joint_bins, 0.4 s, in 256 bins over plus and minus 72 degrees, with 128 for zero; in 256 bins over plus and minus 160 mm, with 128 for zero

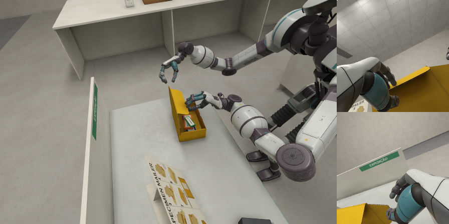R joints 57 31 -5 104 61 -68 47, 813 -219 225, 15 81 -57, 99 -17 1, 28, tips 21 34 153, 30 82 154, 6 82 154. L joints 91 36 -96 120 -45 -93 102, 736 22 196, 93 1 -37, -37 -10 -93, 28, tips 21 -35 153, 32 -83 153, 6 -84 153. Torso joints 429. Base. Camera 913 740 904, -5 -70 -71, -98 15 -8

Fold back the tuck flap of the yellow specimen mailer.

128 128 128 128 128 128 128 61 128 128 128 128 128 128 128 128 128 133 138 153 138 198 133 123 43 129 124 127 127 130 129 128 128 128 128 128 128 128
